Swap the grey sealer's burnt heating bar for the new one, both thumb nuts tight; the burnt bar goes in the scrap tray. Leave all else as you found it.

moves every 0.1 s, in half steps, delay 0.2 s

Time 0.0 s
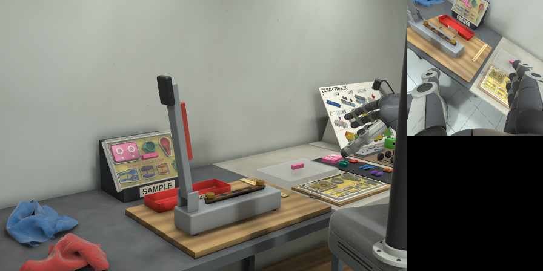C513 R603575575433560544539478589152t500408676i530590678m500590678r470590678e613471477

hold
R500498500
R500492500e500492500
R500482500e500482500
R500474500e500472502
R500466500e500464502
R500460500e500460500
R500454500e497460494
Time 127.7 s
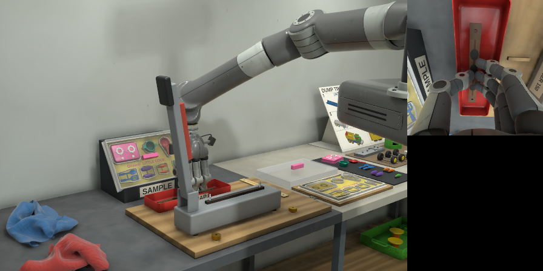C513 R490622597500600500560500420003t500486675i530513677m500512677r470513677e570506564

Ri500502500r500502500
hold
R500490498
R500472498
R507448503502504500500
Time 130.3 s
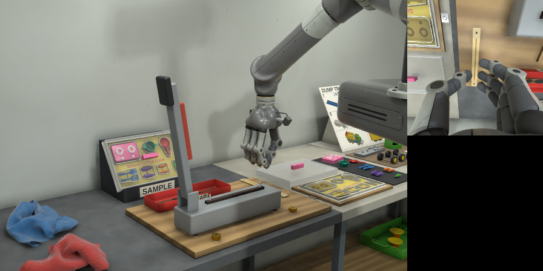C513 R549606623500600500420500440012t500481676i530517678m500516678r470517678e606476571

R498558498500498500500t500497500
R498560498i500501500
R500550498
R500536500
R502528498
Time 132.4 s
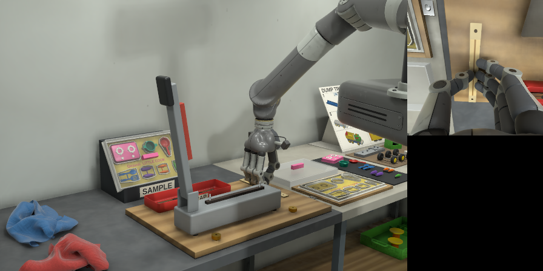C513 R548624623500600500420500440000t500487676i530509679m500510679r470509679e602489573

Rt500513493i500493496m500491496r500493496
Rt500518490i500490495m500488494r500490495
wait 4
R502488500
R502472498
R495454493500496500500
R489444482500492500500
R482440469500486500500
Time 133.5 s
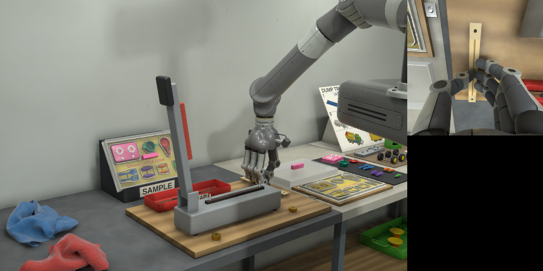C513 R549620622500600500421500439000t500487676i530509678m500509679r470509678e603484572

R476440455500482500500
R471440448500476500500e504450487
R468444445498468500500
R467456437498458498500
R462468431500448498500
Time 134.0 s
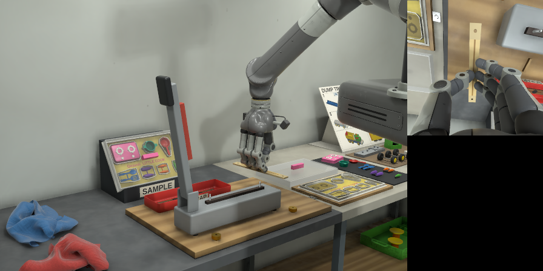C513 R542603611500600501433500426000t500487676i530509678m500509679r470509678e605469568

R460484430500438500500
R460494432498434500500
R464502435498434500500
R463504435498434500500e495514505
R462504433498432500500e493516505
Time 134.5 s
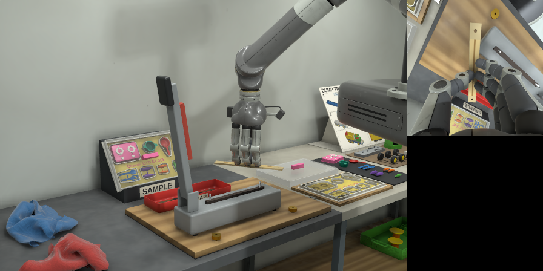C513 R531597592500600500482500402000t500487676i530509678m500509679r470509678e602464566

R464502435500434500500e487516504
R467504439500438500500
R470504444500442500500
R474502458500456500500
R485500472498472500500
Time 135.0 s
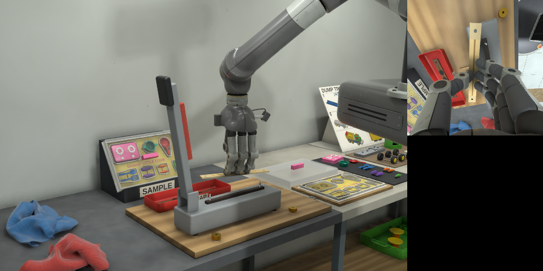C513 R522598575500600500544500410000t500487676i530509678m500509679r470509678e598468567

R494500487
R499500496500498500500
hold
hold
R508500488
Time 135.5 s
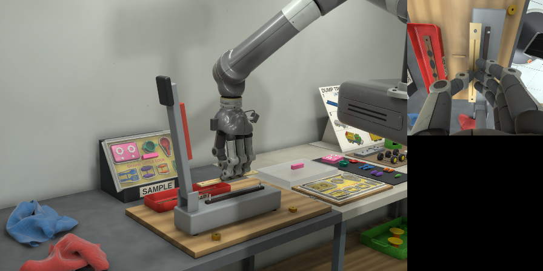C513 R519599569500600500560500420000t500487676i530509678m500509679r470509678e597469567

R517502479e512494500
R522504474
R520506476500498500500
R512510486
R505514493
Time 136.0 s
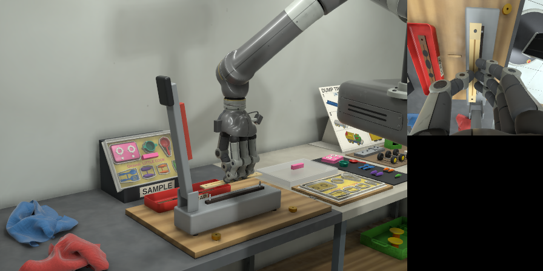C513 R523600564500600500560500420000t500487676i530509678m500509679r470509678e599468567

R502510498
R502504500
hold
hold
hold
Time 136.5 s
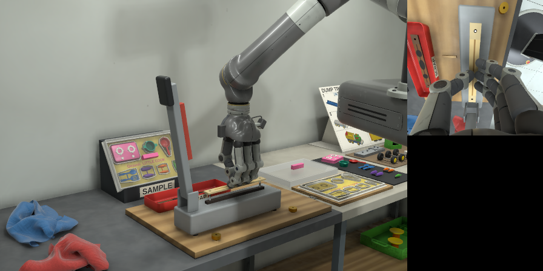C513 R524602563500600500560500420000t500487676i530509678m500509679r470509678e598468567

R500502500
R500504500
R500506500
R500508500
R500508500
R500508500500500502500
R500508500
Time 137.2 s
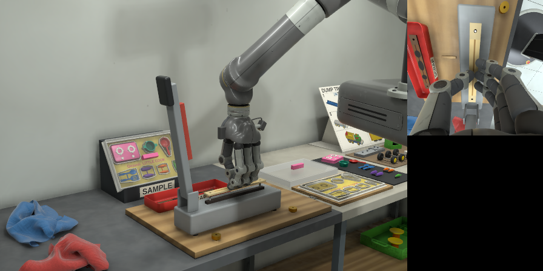C513 R524603563500600500560500420000t500487676i530509678m500509679r470509678e598470568

R500508500
R500508500
R500510500
R500510500
R500508500
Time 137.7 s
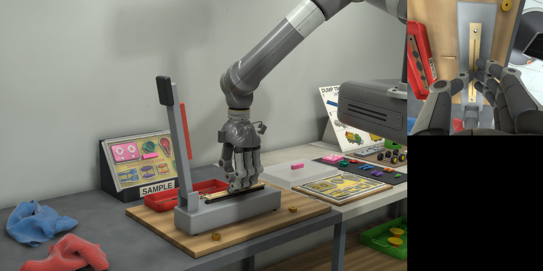C513 R523606563500600500560500420000t500487676i530509678m500509679r470509678e597471568

hold
R500500500
hold
hold
hold
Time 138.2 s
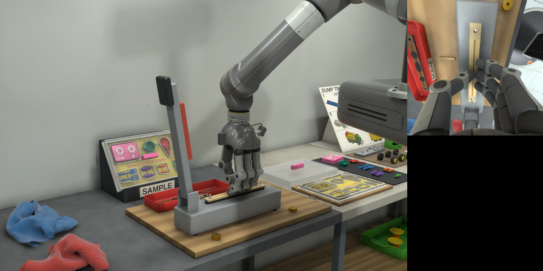C513 R523607564500600500560500420000t500487676i530509678m500509678r470509678e597472568

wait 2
Rt500518491i500492496m500490495r500491496
Rt500510495i500497498m500496497r500497498
Rt500499498i500505499m500504499r500505499
Rt500494500i500508500m500508500r500508500
Rt500492501i500508501m500508500r500508500
hold
Rt500497500i500502500r500502500
Rt500499500m500501500
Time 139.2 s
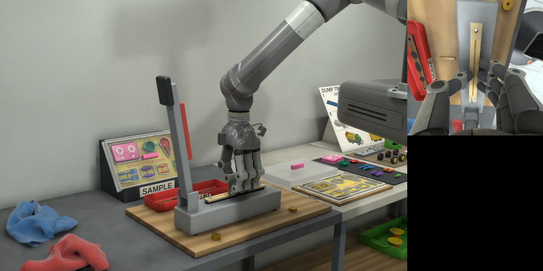C513 R523607564500600500560500420012t500481676i530517678m500517678r470517678e597472568

R500494500
R500480500
R499464496500496500500
R496452487500488500500
R491456473500474500500
R485472460500458498500e498494498
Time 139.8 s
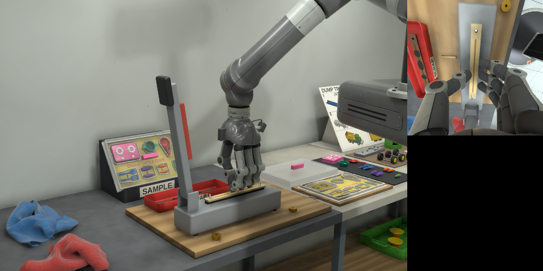C513 R523601563499600500562501422014t500480676i530517678m500518678r470518678e598466567

R482488454500454498500e490510502
R486496464500464500500
R492498479500478500500
R496498490
hold
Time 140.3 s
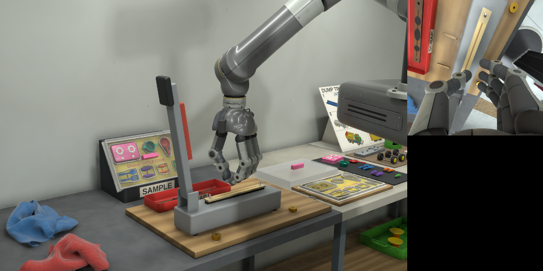C513 R519596553500600500585500447014t500480676i530517678m500518678r470518678e597466566

hold
hold
Rt500493503i500511504m500507503r500511504
Rt500476507i500533507m500528507r500541507
Rt500449506i500580496m500553505r500574498
Rt500439500i500584484m500559498r500591477
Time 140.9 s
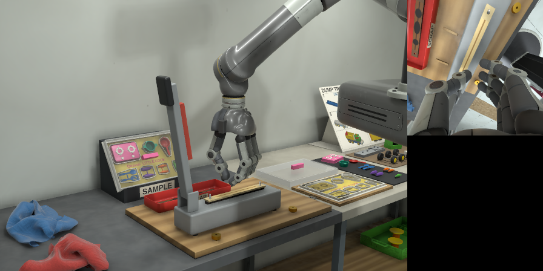C513 R519595552500600500586500449021t500477677i530523680m500522680r470524680e597466566

Rt500448494i500562479m500546493
Ri500529484
Rt500485494i500516489r500513489
Ri500512490
Rt500499498m500499499
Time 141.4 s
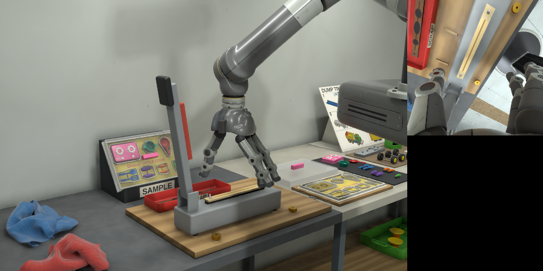C513 R519596552500600500586500449152t500411677i530616664m500589679r470621660e597466566

R503500495500496500500t500509499m500490500
R504500489500490500500t500511500m500488500
R506500485500486500500t500511500m500489500
R507502485500486500500t500509500m500489500
R507502483500486500500t500507500m500489500
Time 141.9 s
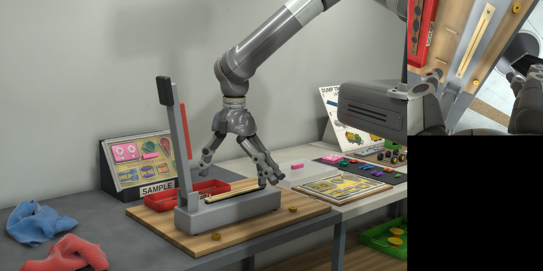C513 R520596550500600500589500455135t500419676i530619662m500577678r470625657e597466566

R507500483498484500500t500506500m500489500
R507500483500484500500t500506499m500489499
R507502483500484500500t500507499m500489499
R507502481500482500500t500508499m500488500e503508504
R506502477500480500500t500508500m500487501e505510505
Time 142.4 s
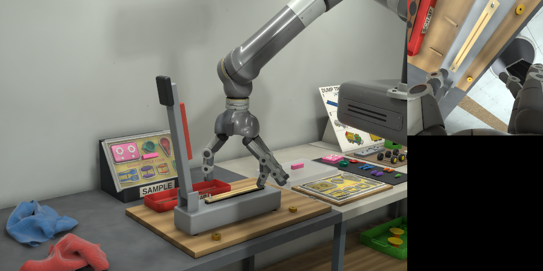C513 R522596546500600500594500467110t500428676i530619662m500562678r470625657e597466566

R503502473500474500500t500509500m500487500
R499502468500470498500t500509500m500488500
R487502462500464498500t500510500m500488500
R476504457498458500500t500510500m500488500e474522502
R465508459500454500500t500510500m500488500e464530502
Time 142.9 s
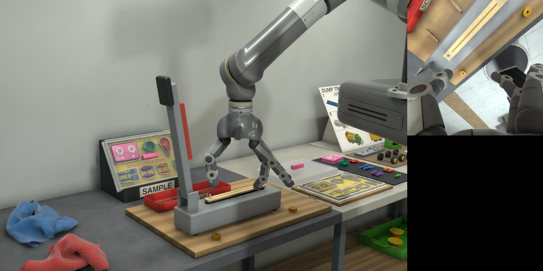C513 R521597537500600500600500496078t500441676i530619662m500542678r470625657e595469567

R455510465500454500500t500510500m500488500e455532500
R456520469500462500500t500512500m500495500e455536498
R463534476500470500500t500512500m500496500
R477544486500482500500t500512500m500498500
R489550494500492502500t500512500
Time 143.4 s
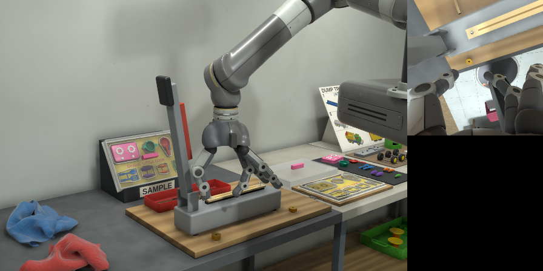C513 R511602528501600500594499534049t500456676i530619662m500529678r470625657e583479567

R498548498t500505500m500498500e495540507
R502540500t500505498i500504497m500490497r500497503
R502530502t500505500i500506495m500499500r500500501
R500520500t500506499i500504496m500493498r500498502
R500510500t500500501i500503497m500505501r500501499
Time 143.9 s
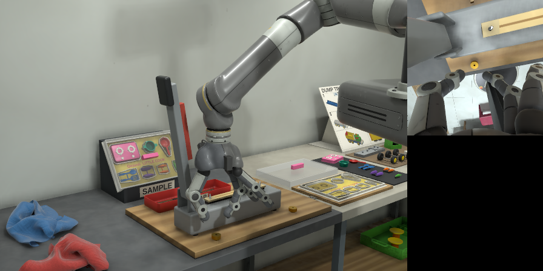C513 R510613527501600500593500538033t500466675i530621661m500523677r470624658e580488567

Rt500502500
R500500500i500505496r500504496
Rt500502500
Ri500503497
R500514500r500504496
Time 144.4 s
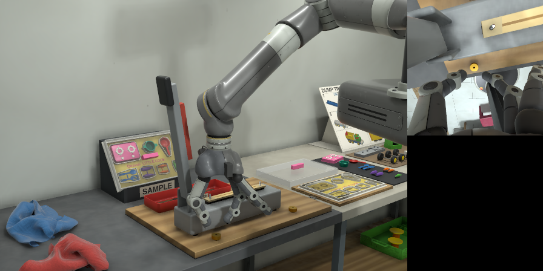C513 R509615527500600500593500537033t500470676i530623658m500526678r470622659e579489567

R498530500
R498536502
R498534502r500503497e496532501
R500528500
R500518500
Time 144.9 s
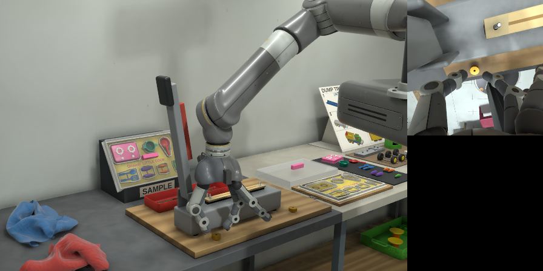C513 R509621528500600500593500538032t500471676i530625657m500527678r470622659e578495567

R500510500r500503497
hold
hold
Rt500504501m500496501
hold
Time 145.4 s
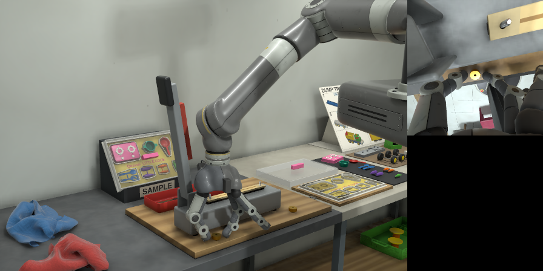C513 R509625527500600500593500537032t500471675i530625657m500527678r470621661e577497567

hold
Rt500506500m500494500
Rt500502499m500497499
Rt500505498i500497502m500492497r500503497
Rt500508497i500493506m500487496r500499501
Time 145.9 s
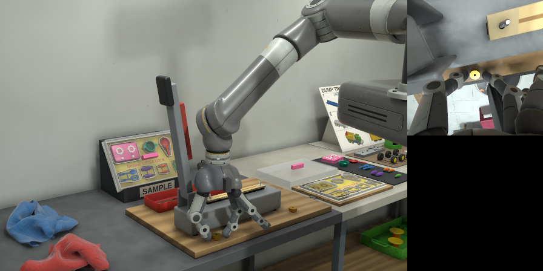C513 R509624527500600500593500537026t500475676i530625657m500524678r470621661e577496567

Rt500509497i500493506m500488496r500495504
Rt500508498i500492506r500493506
Ri500492506r500492506
R504496501i500492506r500493505
R504480501500500498500i500492505
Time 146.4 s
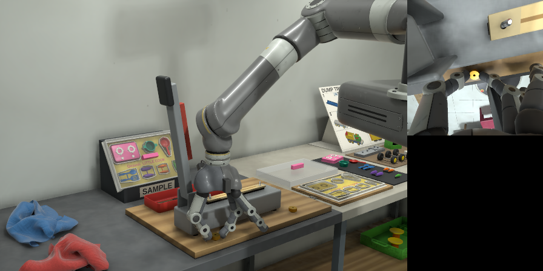C513 R509625527500600500593500537018t500477675i530614665m500518677r470611668e577497567

R500458500i500492505r500499501
R500436500i500492505e514454502
R500422500i500492505r500501499e516446499
R503418504i500492504e518440497
R507424517500504500500e533444500
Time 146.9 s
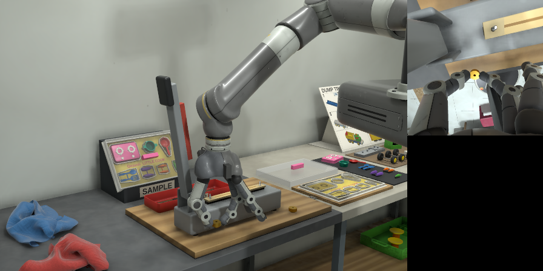C513 R509609528500600500593500537018t500477675i530602673m500519677r470607671e580486567

R518442546500510500500i500495502r500497502
R525462573498516498500
R517482588498518498500e553490511
R498496584500516500500e530506509
R463502559500512500500e490516502
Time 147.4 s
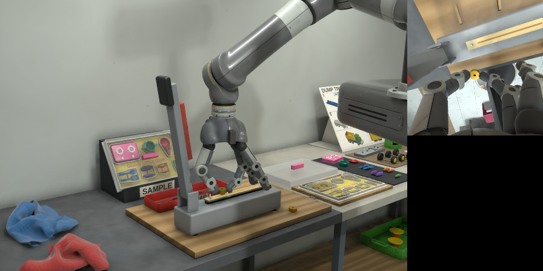C513 R513597542500600499596500527018t500477675i530596676m500519677r470605672e593476569

R447508532e463522496
R464518512502502500500e469520497
R487522504e486518500
hold
hold
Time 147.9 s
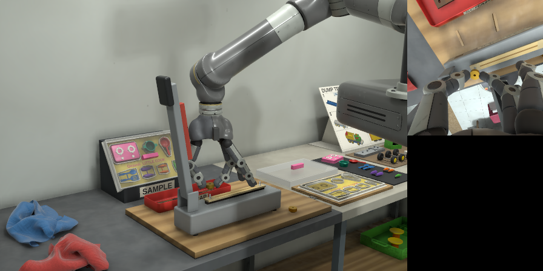C513 R505601551500600499598500521018t500477675i530596676m500519677r470604673e588481569

R500500498
hold
R502502500
R502508500
R502512500
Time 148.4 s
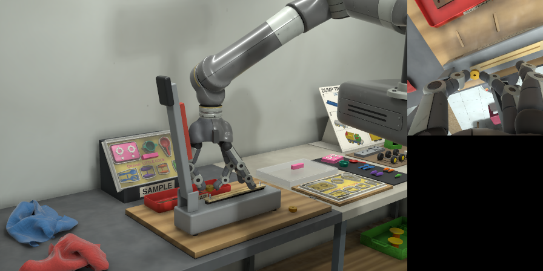C513 R505601551500600500598500521018t500477675i530596676m500519677r470604673e588482569

R502514500
R502514500
R500512498
R500510500
hold
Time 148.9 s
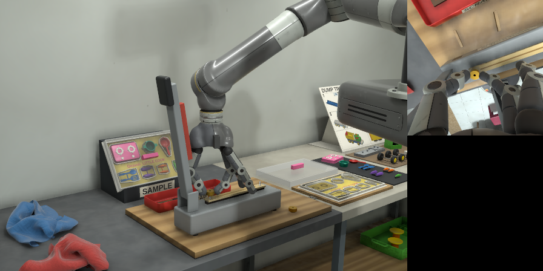C513 R505605551500600500598500521018t500477675i530596676m500519677r470604673e587484569

hold
R500500500500510500500
R498500500500526500500t500508497i500499501m500489496r500501499
R498500500500558500500e485484493
R498500500500590500500t500508497m500488496r500500499
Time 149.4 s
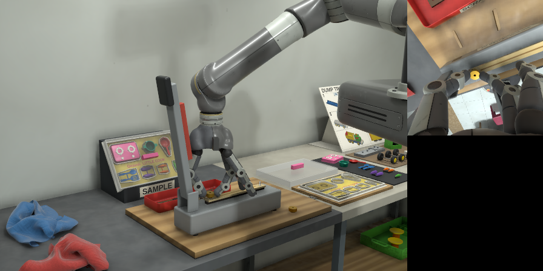C513 R505606551500600500599500512018t500478675i530596676m500519677r470604673e586483569

R500500500500604500500m500487496r500497501e475464484
R500500500500604500500r500496502
R500500500500604500500r500494503e474464480
R500500500500604500500
R500500500500604500500r500495502
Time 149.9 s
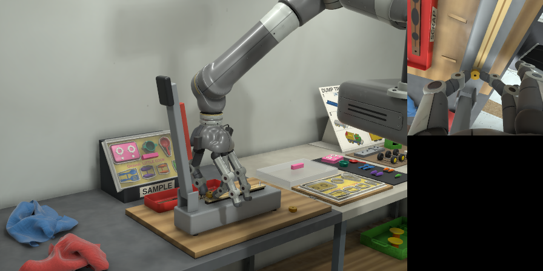C513 R505606551499600500568500426018t500478675i530595677m500520677r470601674e580473564

R500500500500596498500e472470478
R500500500500560498500r500497501
hold
hold
hold
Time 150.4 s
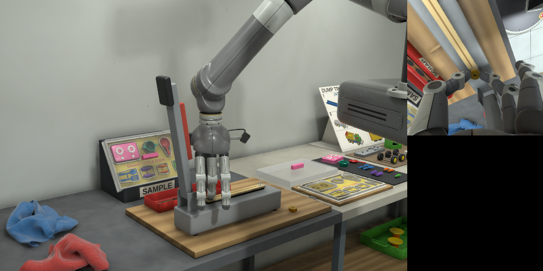C513 R505606551500600500507500400018t500478675i530595677m500520677r470595676e574467560

R500500500500494500500t500504499m500493498
R500500500500484500500t500501500m500499500
R500502500500448500500t500498500m500501500
R500502500500410500500t500497500m500503500e528534524
R500500500500398500500
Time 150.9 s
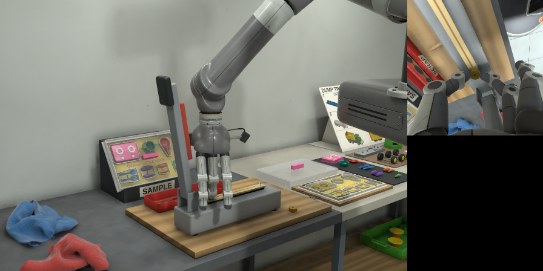C513 R505606551500600500526500404020t500477675i530595677m500521678r470595676e576469561

R500500502500398500500
R500500500498396500500i500507496m500501500r500507497e530542523
R500500500498398500500t500499500i500517491m500502500r500516491
R500500502500398502500i500517490r500517491
R500500500500400502500t500498500i500516489r500516490e523536514
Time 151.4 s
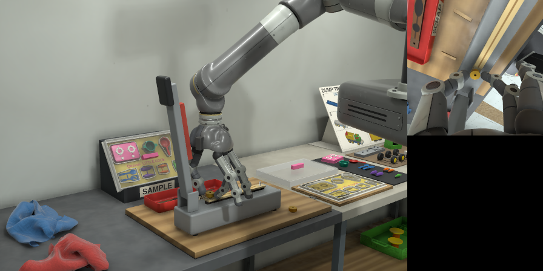C513 R505606551500600500598500479026t500475675i530606671m500524678r470605671e584479567

R500500498500430500500i500512491r500514490
R500500500500472500500i500511491r500511491
Ri500508494
Rr500504496
Ri500503498m500499500r500503498
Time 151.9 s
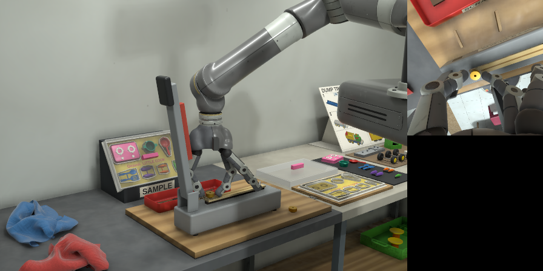C513 R505606551500600500598500522028t500473675i530622659m500525678r470622659e587485569

R500500500500506500500t500504500m500496500
R500500500500510500500
R500500500500514500500m500496500
R500500500500518500500t500499500m500499500
R500500500500544500500t500501500i500500499m500496499r500498502e495490497
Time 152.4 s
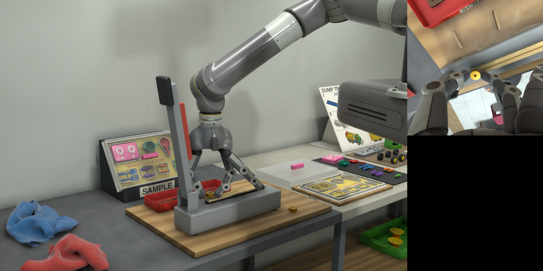C513 R505606551500600500599500513022t500476675i530623658m500521678r470625657e586484569

R500500500500578500500t500505498i500497503m500490496r500495505
R500500498500598500500t500508498i500493506m500486495r500492506e477468486
R500498500500602500500i500492506r500492507
R500498498500602500500t500507498i500491507m500486496r500492506
R498498498500602500500i500493505r500492506e474464480
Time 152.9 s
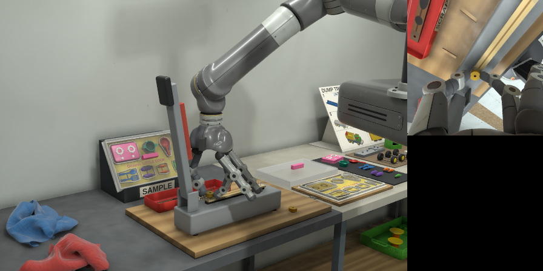C513 R505606551500600500578500437018t500478675i530615665m500520677r470618663e582477566

R498498500500602500500i500493504r500492506
R498498500500600500500t500508498i500496502
R498498500500570500500i500495503r500501499e481476483
R498498500500530500500i500493504m500486495
hold
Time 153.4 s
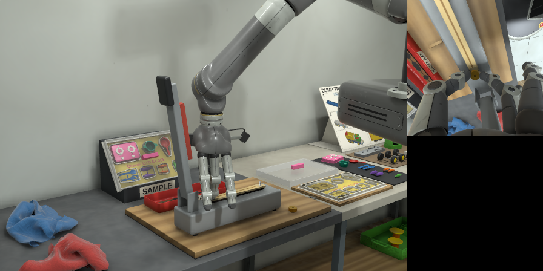C513 R505606551500600500510500400018t500478675i530607670m500519678r470608670e575467560

Rm500487495r500497502
Rt500506498i500497501m500488496r500496503
R500500502500494500500t500503499i500499500m500495498r500498501
R500500502500488500500t500499500i500502499m500501500r500502499
R498500500500458500500t500498500m500502500r500504497
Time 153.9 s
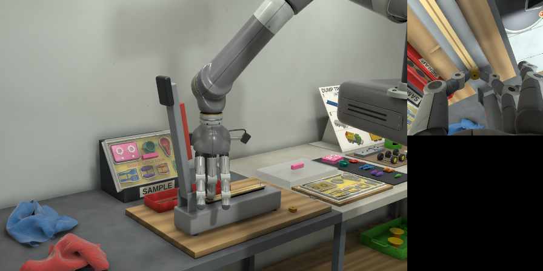C513 R505606551500600500509500400019t500478676i530599674m500520678r470604673e575467560

R500500500500418500500t500497500m500502500r500505496
R500500500500398500500t500497500m500502500r500505496e531538525
R502500500500398500500
R500500500500398500500i500508495m500502500r500506496e528540522
R498500500500398500500t500499500i500515490m500502500r500511492
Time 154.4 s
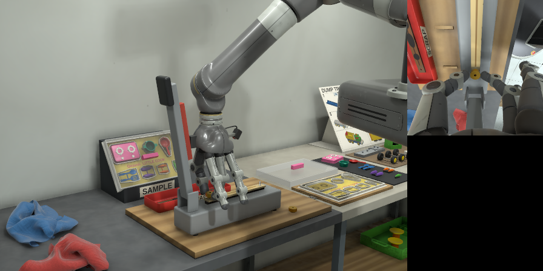C513 R505606551500600500572500431025t500474676i530602673m500523678r470604673e581475565

R500502500500398500500i500516489r500512492e523538516
R500500500500398502500t500499500i500514490r500518486
R502500500500418502500i500509493r500515488e518530511
R502500500500460500500i500505495r500509492
Ri500503498r500505496
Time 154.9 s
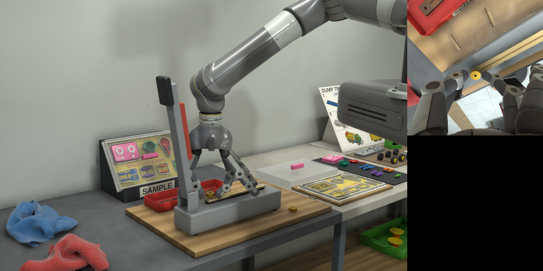C513 R505606551500600500599500517028t500473676i530622660m500525678r470619662e587484569

Rr500505496
R500500500r500503497
R500500500500504500500t500505500m500494500r500503497
R500500500500508500500r500502498
R500500500500512500500
